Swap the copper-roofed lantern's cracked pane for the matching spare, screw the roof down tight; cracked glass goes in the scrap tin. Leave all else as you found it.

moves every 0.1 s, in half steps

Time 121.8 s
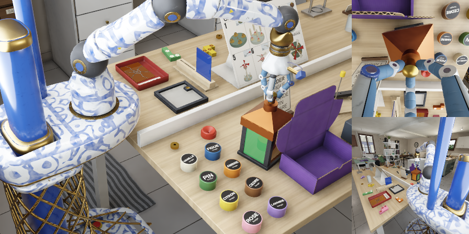C537 R577697549501600501401501489022t500481646i517510646m484509646e499619535

R498498500500542500500i476486485
R498498500500570500500
R498498500500592500500e499492512
R498498500500604500500t500520490i475486484m524486485
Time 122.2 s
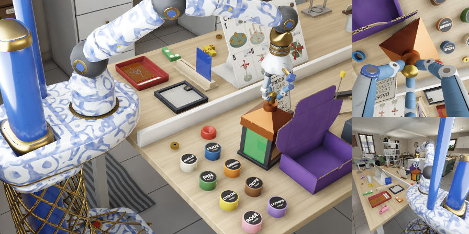C537 R577697549501600501407501536022t500481646i517509646m484509646e498618537

R498498500500610500500t500523488i472484481m526485482
R498498500500612500500t500525486i470483478m529483479
R498498498500610500500t500526485i468482476m531482477
R498498498500610500500i469482477
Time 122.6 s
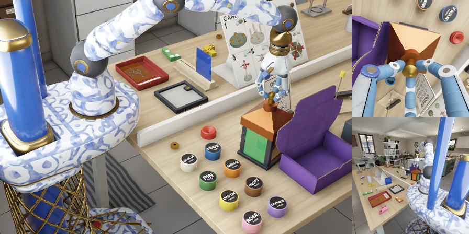C537 R578697549501600500461501592021t500481646i516509646m484509646e498616542

R498498498500610500500
R498498498500610500500
R498500498500612500500
R498500498500610500500
